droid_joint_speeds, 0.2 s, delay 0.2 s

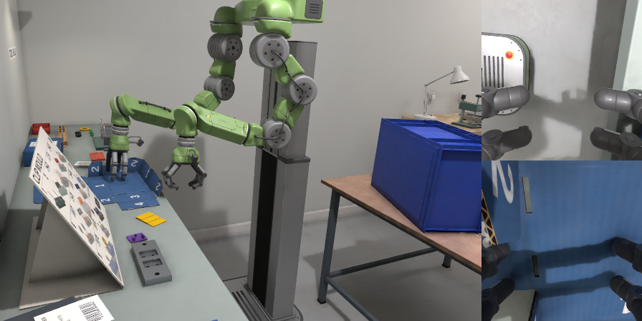R joints -16 8 29 72 42 -124 -35, 549 -68 20, 14 2 -99, -7 100 1, 87, tips 18 -52 147, 18 51 146, -18 52 146, -18 -52 147. L joints -13 -44 57 95 41 -131 -117, 352 164 21, 8 10 -99, 99 6 9, 47, tips 18 31 130, 18 -32 130, -18 -32 130, -18 32 130. Torso joints 823. Base. Camera 683 1350 505, -40 -87 -29, -92 40 5

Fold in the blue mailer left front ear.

[0.00, 0.00, 0.00, 0.00, 0.00, 0.00, 0.00, 0.25, 0.000, 0.000, 0.000, 0.000, 0.000, 0.000, 0.000, 0.000, 0.000, 0.000, 0.000, 0.000, 0.00, 0.01, 0.00, -0.01, 0.00, 0.00, 0.00, 0.62, 0.000, 0.000, 0.000, 0.000, 0.000, 0.000, 0.000, 0.000, 0.000, 0.000, 0.000, 0.000, 0.000, 0.000, 0.000, 0.00]
